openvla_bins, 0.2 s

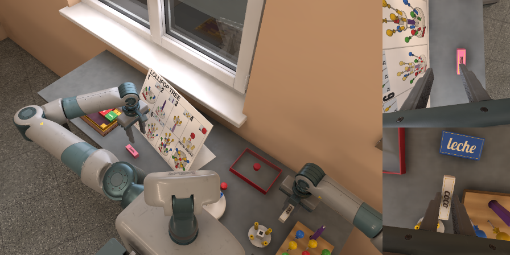R 370 310 1188, 0 60 80, 74 54 -41, 22. L -234 35 1367, -1 61 79, -65 60 -46, 55. Base. Camera 1208, 1 -61 -80

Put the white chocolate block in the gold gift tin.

125 135 136 128 128 128 18 128 128 128 128 128 128 109 128 128 128
